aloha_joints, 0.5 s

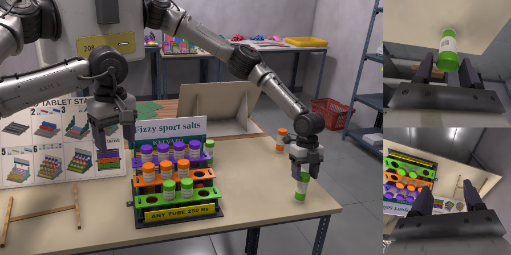R joints 62 47 -65 122 76 -102 73, 432 -200 360, 0 0 -100, -7 -100 0, 60. L joints 60 33 -84 43 85 -56 -24, 645 369 113, 14 -10 -99, 54 84 -1, 52. Torso joints 532. Base. Camera 1012 -526 695, -65 64 -42, 70 72 2
[1.048, 0.574, -1.466, 0.749, 1.482, -0.973, -0.421, 0.55, 1.075, 0.816, -1.136, 2.122, 1.318, -1.789, 1.271, 0.64, 0.532, 0.000, 0.000, 0.000]

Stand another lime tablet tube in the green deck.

[1.035, 0.553, -1.462, 0.710, 1.483, -0.955, -0.442, 0.37, 1.074, 0.817, -1.136, 2.123, 1.318, -1.788, 1.271, 0.64, 0.532, 0.000, 0.000, 0.000]
